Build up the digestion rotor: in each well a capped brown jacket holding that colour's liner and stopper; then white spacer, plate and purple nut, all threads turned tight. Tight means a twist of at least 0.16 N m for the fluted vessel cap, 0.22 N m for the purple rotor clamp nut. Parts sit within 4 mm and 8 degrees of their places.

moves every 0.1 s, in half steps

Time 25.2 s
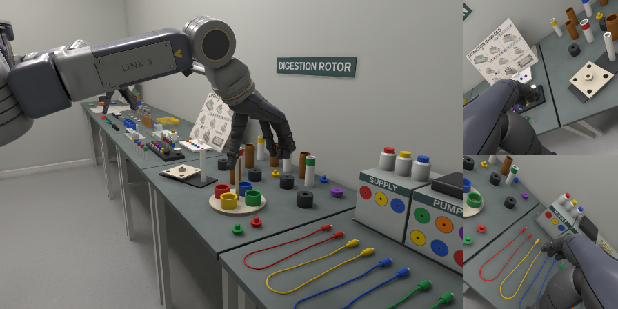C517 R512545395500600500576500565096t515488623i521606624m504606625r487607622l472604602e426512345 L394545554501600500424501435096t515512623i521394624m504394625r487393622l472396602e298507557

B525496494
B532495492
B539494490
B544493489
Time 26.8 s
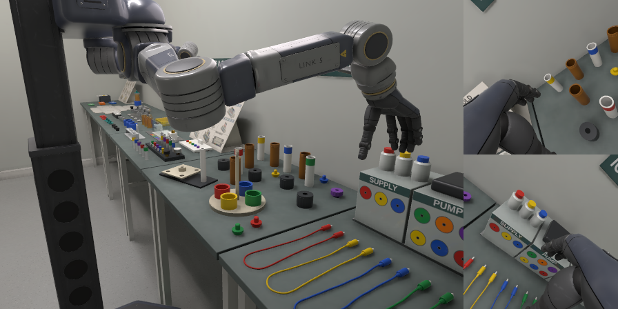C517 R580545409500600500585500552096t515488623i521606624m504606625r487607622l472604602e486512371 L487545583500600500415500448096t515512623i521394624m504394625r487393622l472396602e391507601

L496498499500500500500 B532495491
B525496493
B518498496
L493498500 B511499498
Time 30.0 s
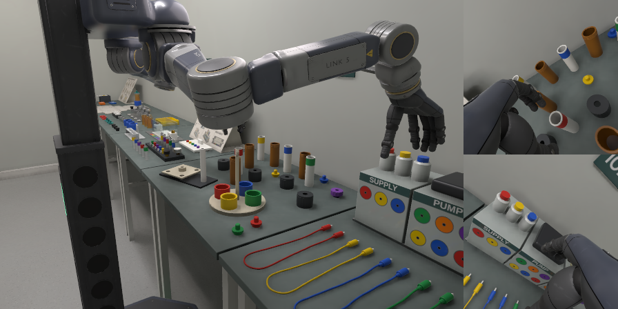C517 R590545410500600500586500551096t515488623i521606624m504606625r487607622l472604602e496512375 L501569556500600500423500436056t515489624i524418625m506417625r490460566l479461560e428520601

L500566414500486500500t500496500i500503500m500505500
L500562420500488500500t500501500i500501500m500501500
L498550436500490500500t500488499i499506500m500507499r500500498l500500499
L497534458t500499500i500501500m500501500r501500500l500501500
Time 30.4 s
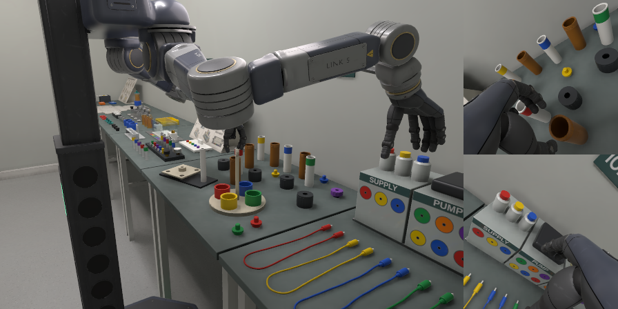C517 R590545410500600500586500551096t515488623i521606624m504606625r487607622l472604602e496512375 L502581540500600500429500430045t515483624i523423625m506422625r490460565l478461559e443531591

L497516480500498500500t500499500r500500501
L496504495t500503500m501499500r500500501
hold
hold
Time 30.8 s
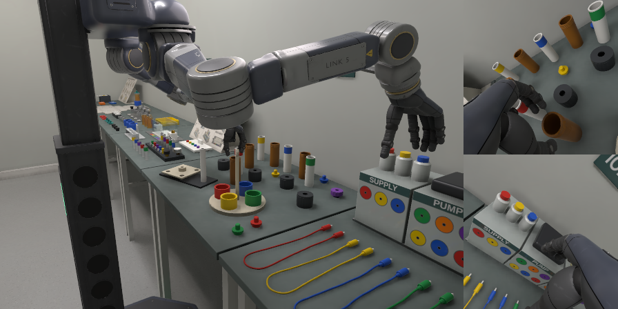C517 R590545410500600500586500551096t515488623i521606624m504606625r487607622l472604602e496512375 L502583539500600500429500430048t515485624i524421625m507421625r490460566l478461560e445533589

L502518501498500499500e499500502
L503536502t500496500i500504500m500504500
L502542501t500488500i500512500m500512500
L499536502t500492500i500509500m500508500
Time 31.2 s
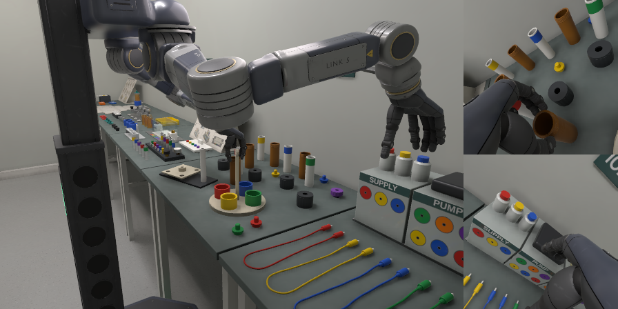C517 R590545410500600500586500551096t515488623i521606624m504606625r487607622l472604602e496512375 L503590539500600500429500430036t515479624i524428626m507428625r490460566l478461560e444534588

L497522500t500494499i500502499m499501499r500500499l501499499
Lt501485496i499503498m499503498r500500497l501499498
Lt502476494i498509498m499508497l501500497
Li498511498m500510497r500500497l501500497
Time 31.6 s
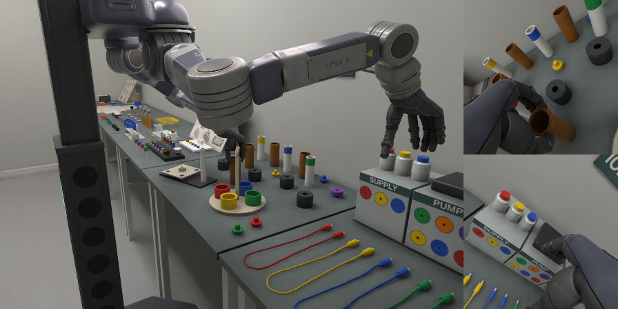C517 R590545410500600500586500551096t515488623i521606624m504606625r487607622l472604602e496512375 L503592539500600500429500430034t515476624i524427625m506427624r490460564l479461557e444535588

Lt502477494i498514498m500512497r500500497
Li499514497r500500497l500500498
L496498502i499513497r500500497l500500498
L497478500r500500497l500500498
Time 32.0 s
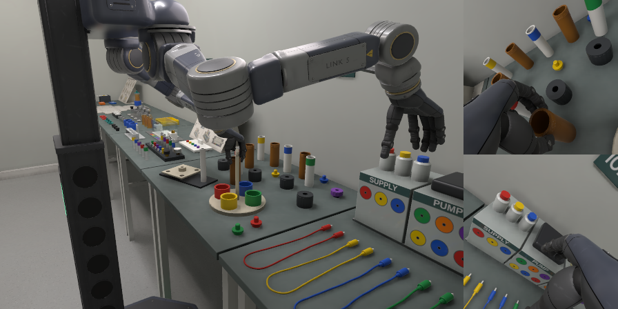C517 R590545410500600500586500551096t515488623i521606624m504606625r487607622l472604602e496512375 L503591539500600500429500430033t515477624i524428625m506428625r490460560l479461555e444535588

L496454495e513484502
L491432478r500499498l500499498e526480495
L485422461e540484483
L477432440501502498500e553492467
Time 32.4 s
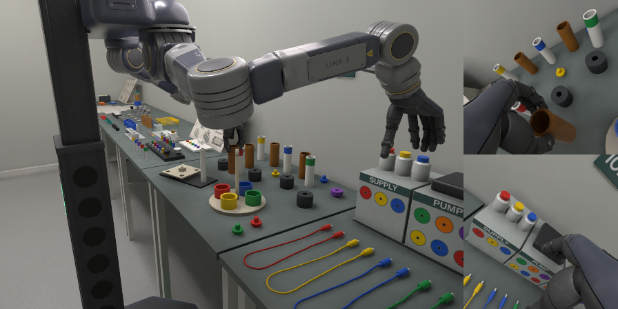C517 R590545410500600500586500551096t515488623i521606624m504606625r487607622l472604602e496512375 L501577533501600500429500430033t515477624i524428625m506428625r491459558l479460552e449532586

L474450425501504498500r499499498l500499499e562496451
L471470415500504500500e573482443
L469486411500504500500e582462434
L470500410500504500500r500498499l500499499e580454428
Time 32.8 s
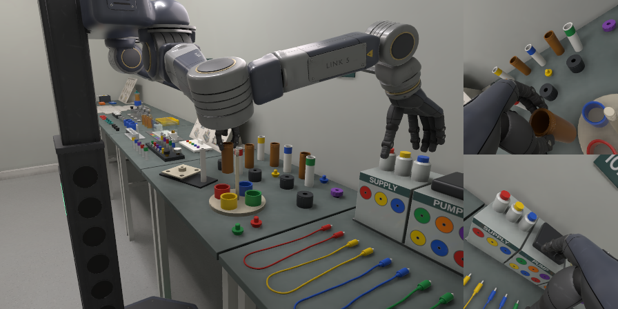C517 R590545410500600500586500551096t515488623i521606624m504606625r487607622l472604602e496512375 L495572514501600500427501432033t515477624i524428625m506428625r490458556l478459551e465528574

L471514415500504500500e569456422
L475522436e550466435
L484522458e531478453
L490514480e514490478
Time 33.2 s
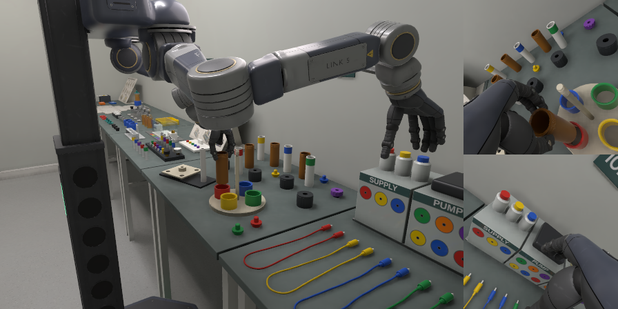C517 R590545410500600500586500551096t515488623i521606624m504606625r487607622l472604602e496512375 L491576501501600500426501433033t515477624i524428625m506428625r490457556l478458551e476521560

hold
hold
hold
L498506499500502500500e503494500
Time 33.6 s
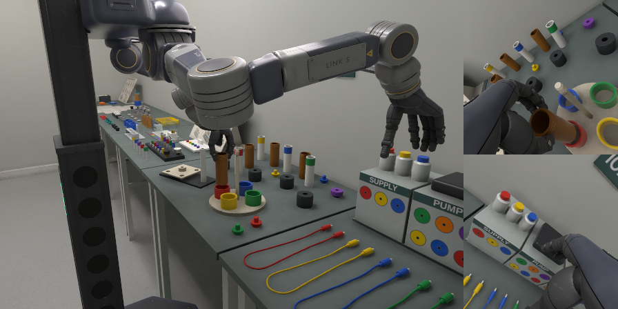C517 R590545411500600500586500551096t515488623i521606624m504606625r487607622l472604602e496512375 L491576501501600500426501433033t515477624i524428625m506428625r490457556l478458551e477520559

L498516499e504490498
L498520499e505490496
L497524500e505492494
L497534500e501504496
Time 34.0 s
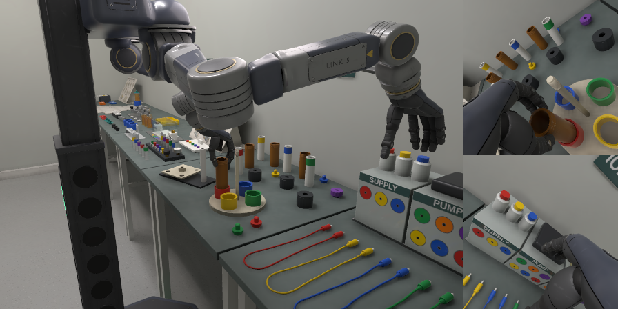C517 R590545410500600500586500551096t515488623i521606624m504606625r487607622l472604602e496512375 L491582501501600500425501434033t515477624i524428625m506428625r490457556l478458551e478518558

L497540500e497514498
L497534500e497514498
L497522500
L497510500
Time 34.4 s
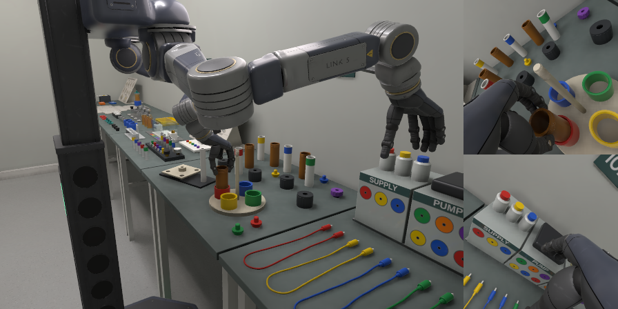C517 R590545410500600500586500551096t515488623i521606624m504606625r487607622l472604602e496512375 L491588501501600500425501434033t515477624i524428625m506428625r490457556l478458551e477521557

hold
hold
L499498502t502482496i498510498m501508498
L497496500t501494499i499503499m500503499
Lt500501500i500499500m500499500
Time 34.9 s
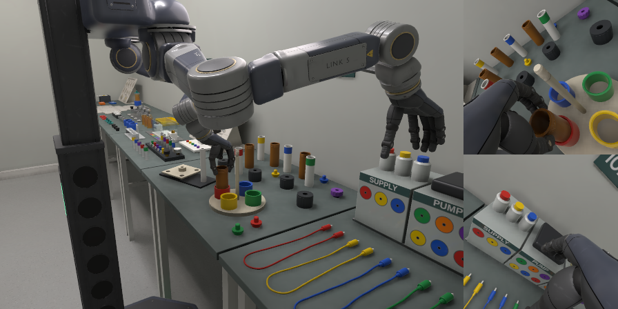C517 R590545410500600500586500551096t515488623i521606624m504606625r487607622l472604602e496512375 L491588501501600500425501434035t515478624i524428625m506428625r490457556l478458551e477521557

Lt500502500i500498500m499498500
Lt500503500i500497500m500497500
Lt500503500i500496500m500496500
hold
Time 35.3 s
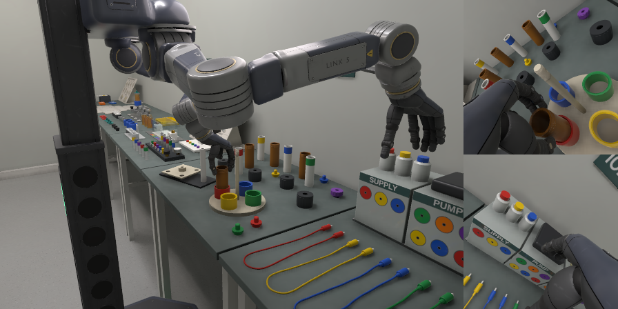C517 R590545410500600500586500551096t515488623i521606624m504606625r487607622l472604602e496512375 L491588500501600500425501434042t515481624i524424625m506424625r490457556l478458551e477521557

Lt500503500i500499500m500499500r500501502l500501501
L499494502r500502504l500502504
L499472502m501500500r500503505l501503504
L499446504r500501506l501501505e512456504
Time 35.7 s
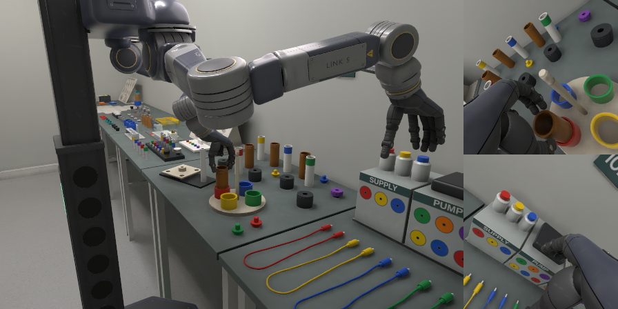C517 R590545410500600500586500551096t515488623i521606624m504606625r487607622l472604602e496512375 L491584501501600500425500434045t515484624i524423625m506423625r490460560l478461555e477520558

L503428520500502500500e517410518
L510422540500504500500t500502500i500498500m500498500r500500504l500500503e503396542
L518442569500504500500e476422572
L527472591500506500500r500500502l500500502e452450594
